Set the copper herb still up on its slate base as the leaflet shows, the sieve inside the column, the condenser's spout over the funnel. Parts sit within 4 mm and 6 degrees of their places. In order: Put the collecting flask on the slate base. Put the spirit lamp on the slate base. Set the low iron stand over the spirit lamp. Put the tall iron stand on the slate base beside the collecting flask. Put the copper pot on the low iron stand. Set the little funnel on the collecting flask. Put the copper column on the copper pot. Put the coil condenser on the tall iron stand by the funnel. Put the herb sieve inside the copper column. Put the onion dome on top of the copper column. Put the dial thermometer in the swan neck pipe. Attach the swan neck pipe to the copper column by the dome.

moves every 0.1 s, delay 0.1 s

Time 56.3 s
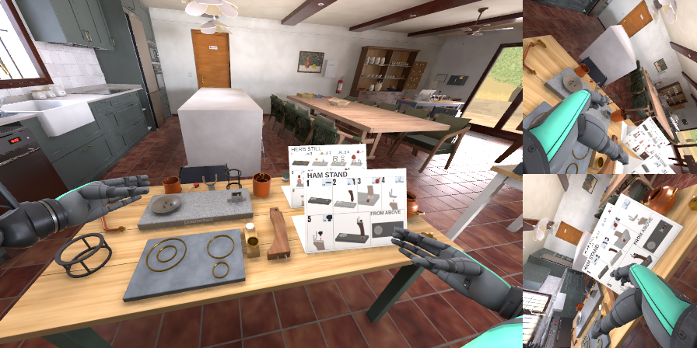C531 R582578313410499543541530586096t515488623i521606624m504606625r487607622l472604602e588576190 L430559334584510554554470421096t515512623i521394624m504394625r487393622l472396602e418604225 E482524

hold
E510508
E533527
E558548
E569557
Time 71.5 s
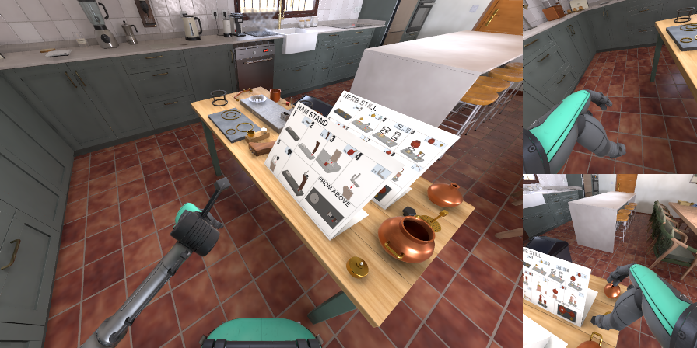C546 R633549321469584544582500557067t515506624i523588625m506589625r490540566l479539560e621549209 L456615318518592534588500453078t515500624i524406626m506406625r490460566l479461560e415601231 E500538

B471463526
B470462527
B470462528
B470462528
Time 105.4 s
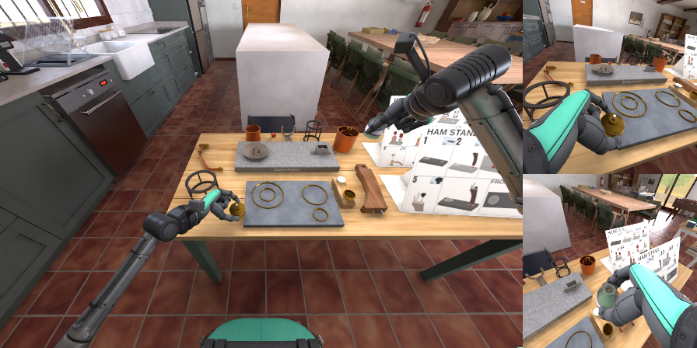C546 R574561354473587540582499557034t515520624i523569626m506570626r490543556l478542551e608566263 L478618331570570512508509401030t514485624i514424625m506455563r490457556l478458551e411599222 E500538

R480546481e502514479 L540501536500491499500
R479546481e502512479 L538501534500491499500e537506530
R479545481499500500500 L535501531501492500500e521500532
R479545481 L527501525501494500500e512497528
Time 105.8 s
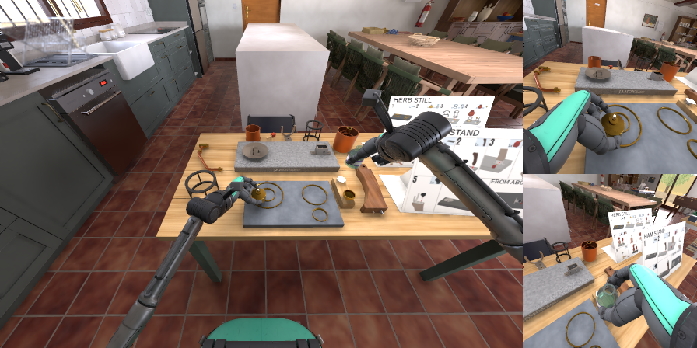C546 R565581346473588540582500557034t515520624i523569626m506570626r490543556l478542551e608573254 L495619347569569520520509402030t514485624i514424625m506455563r490457556l478458551e430605235 E500538

R479546481 L520501518501495500500e510497520
R479546481 L510500509e506498511
R480545481499500499500 Lt503479496
R481542482 L500499500
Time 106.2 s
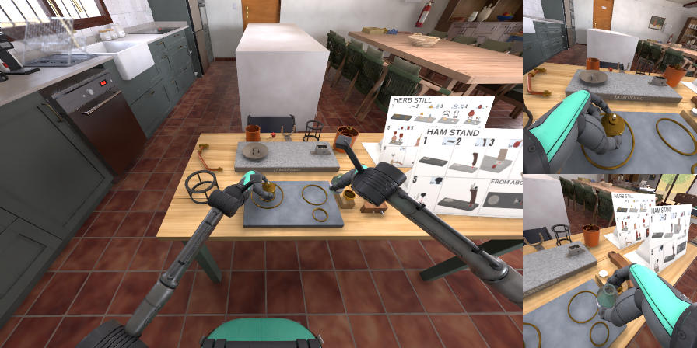C546 R556601338473588539583500556034t515520624i523569626m506570626r490543556l478542551e607579246 L501620353568569525525510404030t514485624i514424625m506455563r490457556l478458551e434603244 E500538

R482538484
R486531487
R490522490
R495512494
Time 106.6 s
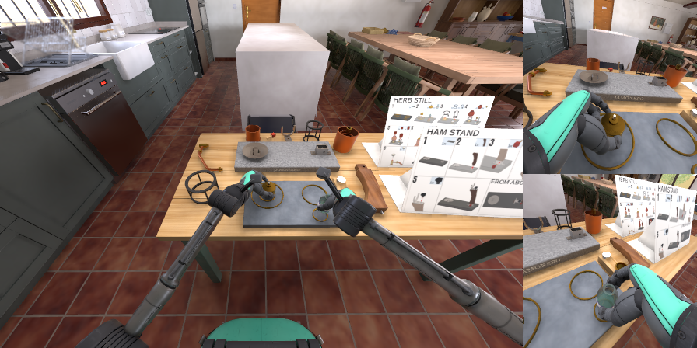C546 R550616332474589538583500556034t515520624i523569626m506570626r490543556l478542551e603584241 L502619353568569525525510404030t514485624i514424625m506455563r490457556l478458551e434603244 E500538

hold
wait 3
R500499500
R499499500
hold
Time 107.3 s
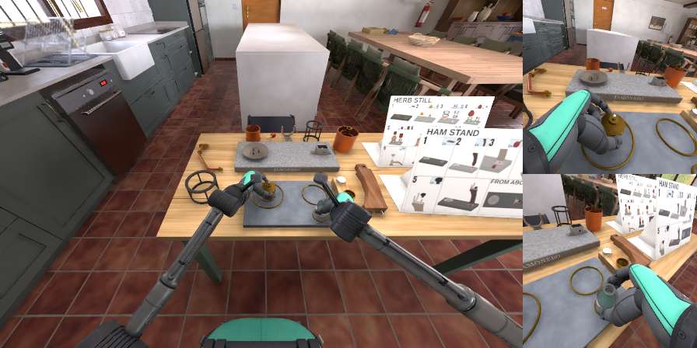C546 R549618331474589538583500556034t515520624i523569626m506570626r490543556l478542551e603585240 L502620353568569525526510404030t514485624i514424625m506455563r490457556l478458551e434603244 E500538

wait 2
L499500499
L498502499500500499500e493499501
L498504499e490498503
L498506500e491498503
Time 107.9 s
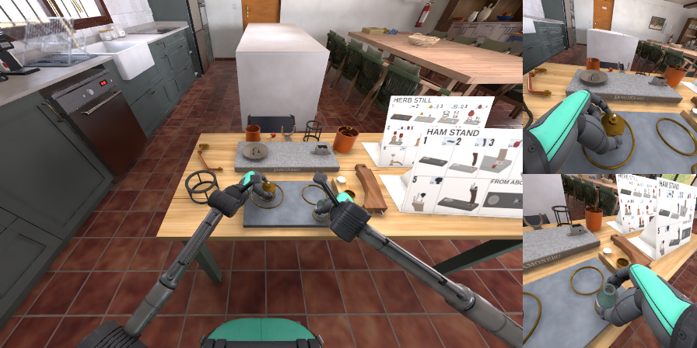C546 R548618331474589538583500556034t515520624i523569626m506570626r490543556l478542551e602585240 L501620353568569525526510404030t514485624i514424625m506455563r490457556l478458551e433603244 E500538

L499506500e495499502
L500505499e497499501
L500505499
L500505500
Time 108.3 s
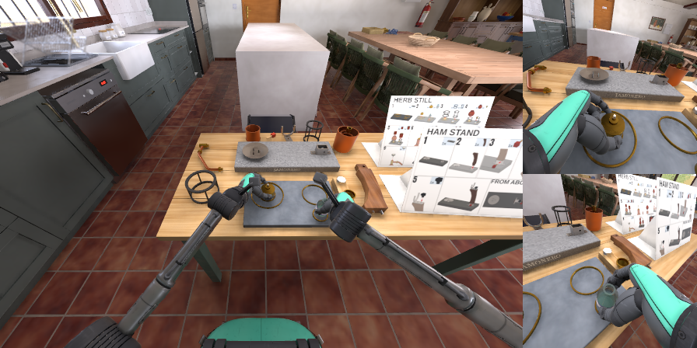C546 R548618331474589538583500556034t515520624i523569626m506570626r490543556l478542551e603585240 L501622353568569525526510404030t514485624i514424625m506455563r490457556l478458551e431603245 E500538

L500505500
L500504500
L500504499
L500503499
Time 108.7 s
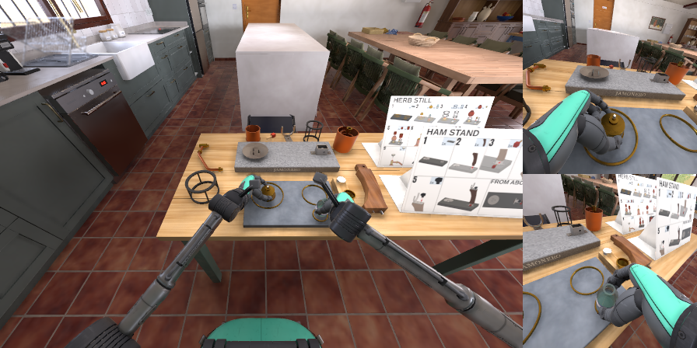C546 R548618331474589538583500556034t515520624i523569626m506570626r490543556l478542551e603585240 L501625353568569525526510404030t514485624i514424625m506455563r490457556l478458551e431603244 E500538

L500502500
L500503500
L500503499
Rt501518496m500491497 L500499500
